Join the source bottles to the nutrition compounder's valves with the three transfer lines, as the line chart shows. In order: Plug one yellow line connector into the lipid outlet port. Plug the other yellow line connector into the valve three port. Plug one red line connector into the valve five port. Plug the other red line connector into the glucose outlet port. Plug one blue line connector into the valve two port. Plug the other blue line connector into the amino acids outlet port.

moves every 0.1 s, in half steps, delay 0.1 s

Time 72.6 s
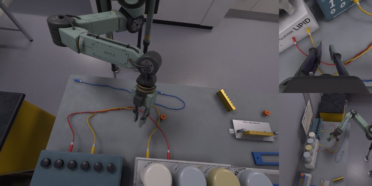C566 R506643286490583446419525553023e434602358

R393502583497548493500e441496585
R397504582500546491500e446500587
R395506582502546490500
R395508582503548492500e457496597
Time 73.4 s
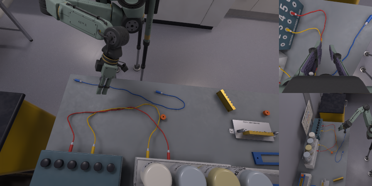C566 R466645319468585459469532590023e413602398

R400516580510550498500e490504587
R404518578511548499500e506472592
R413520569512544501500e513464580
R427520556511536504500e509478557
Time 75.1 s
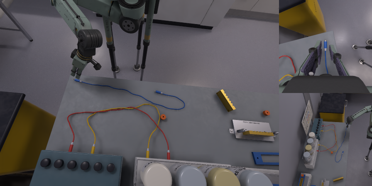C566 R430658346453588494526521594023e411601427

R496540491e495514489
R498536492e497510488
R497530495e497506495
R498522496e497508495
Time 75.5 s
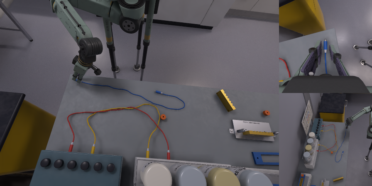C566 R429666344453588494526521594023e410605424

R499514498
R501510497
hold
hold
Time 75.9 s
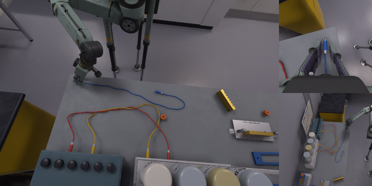C566 R429669344453588494526521594023e410606423

R499504498500500500477
hold
hold
hold
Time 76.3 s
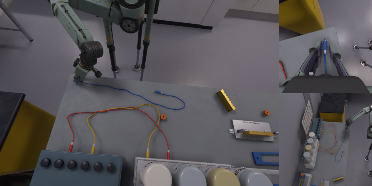C566 R429669344452588494526520594018e410606423

hold
hold
hold
hold
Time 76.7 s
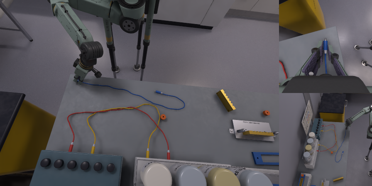C566 R429669343452588493526521594012e410606423

R501500502
R501486497502496499500
R500466491502490499500
R502446477501482497500
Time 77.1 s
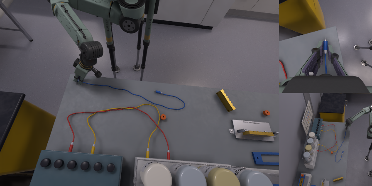C566 R429669343453588493525521595012e410606423

R507434463501474497500
R513432443501464497500e506478484
R520434424499454498500
R529444411497446499500
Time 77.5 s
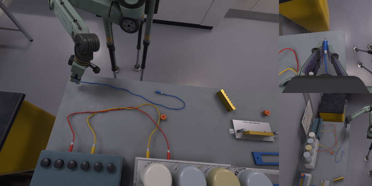C566 R431656336456589485507520598012e411602422

R536454402497440499500e499504450
R541464395496438502500e500506443
R547474394495438504500e500512438
R553484396494438507500e503516435
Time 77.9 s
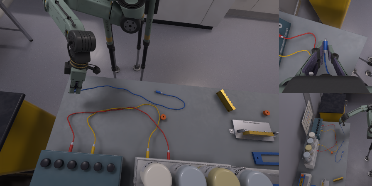C566 R437646316466589469468520593012e411602411

R554490399495438509500e506516433
R557494405498438510500e510516431
R565500408501436513500e515514424
R571508416502440514500e522510424
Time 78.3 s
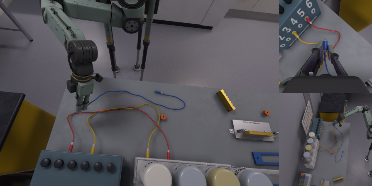C566 R447643297477587456434519572012e412605396

R575514420505440515500e528508418
R573522430509442515500e531508421
R570530438511446515500
R559542448510458513500
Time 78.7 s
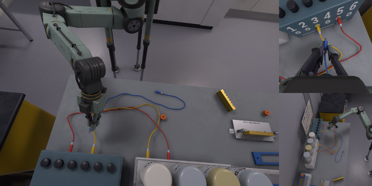C566 R463645278490588453406507533012e418606379

R544546457507470510500
R527544463503480507500
R513538467503488505500
R505524473
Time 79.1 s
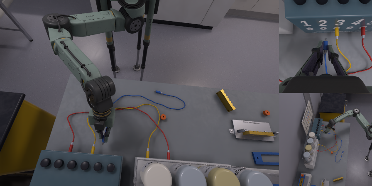C566 R473654268494590456400498509012e424610367

R501512479e511498486
R500504487
R498502492
R500500496
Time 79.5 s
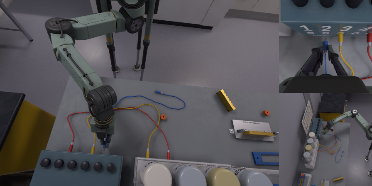C566 R474657263494590457400497507012e426611364

hold
hold
hold
R499500494
R499500487501500502500
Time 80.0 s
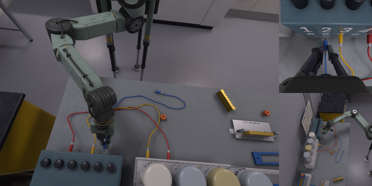C566 R474657263494590457400497507012e426611363

R499500487
R499498489
R499498489
R501500488
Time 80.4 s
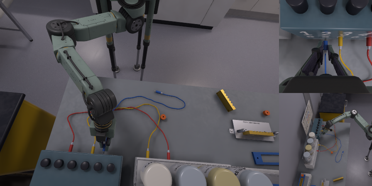C566 R473657261493590457400496507012e428611362

R500502487
R499502485
R500502482
R500502480
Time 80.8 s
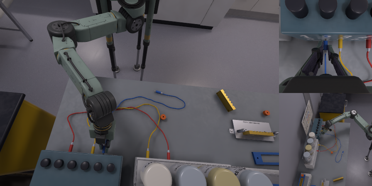C566 R473657259493590458400496508012e429612360

hold
hold
R500500496
R501500502
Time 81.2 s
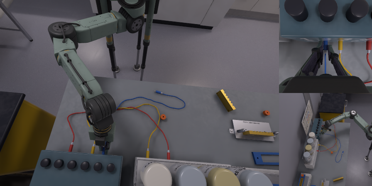C566 R473657257493591458400496507012e430612359

hold
R501500502
hold
hold
R501500502500498500511
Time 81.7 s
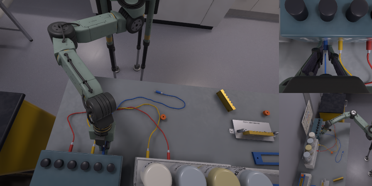C566 R473657257493590457400496507012e429612360

hold
hold
hold
hold
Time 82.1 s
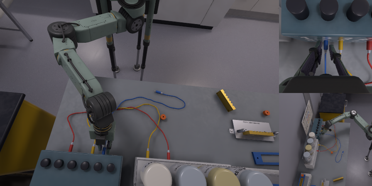C566 R474657258494590457400496506023e429612360

hold
R502486508500498500500
R506472517499494503500
R512464525498486510500e494474516
R517466532499476516500e495468518
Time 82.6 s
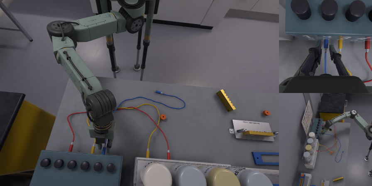C566 R474654259494590456400496505023e428611361

R524466537497464521500e494468520
R529470539497456526500e494472520
R532478540497450532500e498470519
R534482539498448534500
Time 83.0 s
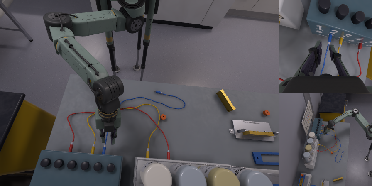C566 R479647267492588452404481481023e427605365

R534486539501448535500
R535490537501448535500e501494502
R537494536503446539500e502504495
R534494535504448538500
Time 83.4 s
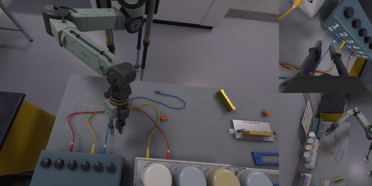C566 R486644275488585448425458448023e427600368

R535494537504448538500
R535496537506450537500e506506489
R536498534507450539500e508508483
R535502532509450538500e513498485
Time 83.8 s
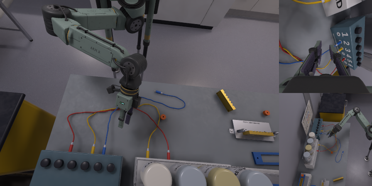C566 R493643283485583446463444425023e428600367

R533500533509450538500e515506480
R533500533511452537500e513504481
R533502533512450539500
R536502534513450538500
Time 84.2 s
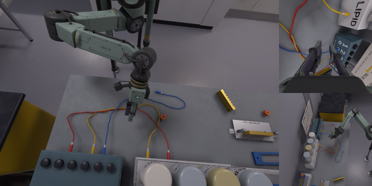C566 R500643289483582445502445417023e430601363

R534502535515450537500
R533502533517452536500
R533504533516452534500e525504473
R535504532518452534500e525512468
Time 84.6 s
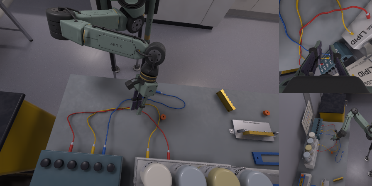C566 R508643297480582447551463422023e435596360

R533504533521450535500e527500474
R532504531522452534500e531482481
R533504533524450533500
R533506533524450533500
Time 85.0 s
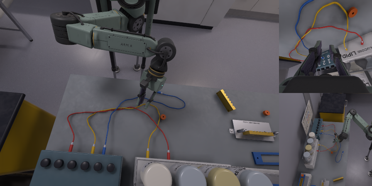C566 R515644303477584451582489443023e441596355

R533506533525450530500
R533504533527450529500
R533504533528450527500e535490481
R533506533528450527500
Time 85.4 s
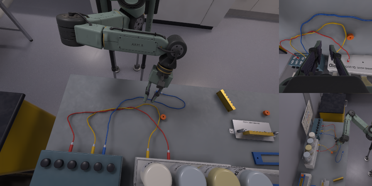C566 R522645310474587458596517477023e448593350

R533508533529450524500
R533508533531450523500
R531508532533450522500e537498480
R532510531532448520500e537490485
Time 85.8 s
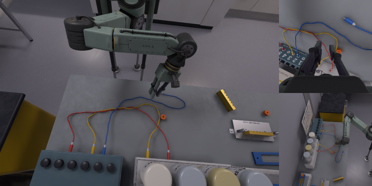C566 R528646316473590466594533512023e456593345

R532510531533448518500e536498483
R533510533534448517500e535512477
R531512532534450515500e536522474
R530512530535450512500e535526475
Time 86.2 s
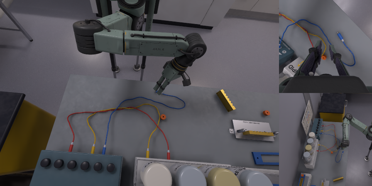C566 R536649324470593478572537558023e464593341

R529514528534452511500e535528475
R527516525532456507500e532528478
R521516521527464505500
R516516515520474504500
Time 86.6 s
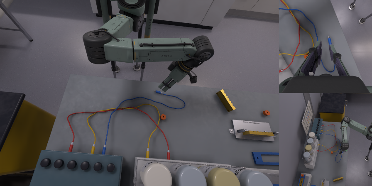C566 R542651330468594490544524586023e471599336

R511514508512484503500e513506494
R506514504507490501500e504494500
Re499492503
R500502500502498499500
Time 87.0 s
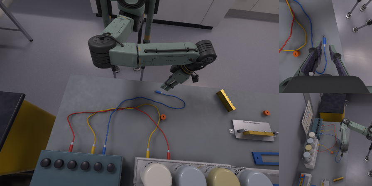C566 R544655332467594496531515594023e474601335

hold
R500500500
R500502500
R495512498498500510500
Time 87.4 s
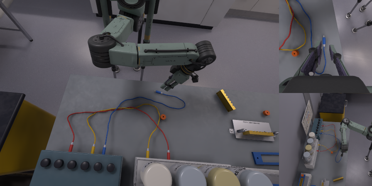C566 R544655332467594496530514594023e474600335

R489524496497500517500
R489532496497500521500
R489534494498500519500
R493538494499500512500e517508494
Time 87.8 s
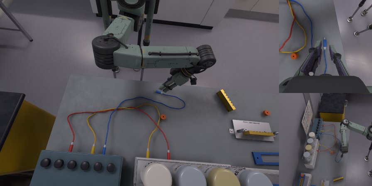C566 R542659332458591495528519594023e478601334

R495540494e509510496
R497536493499500503500e505504497
R497526495e503496501
R498518496e502486504
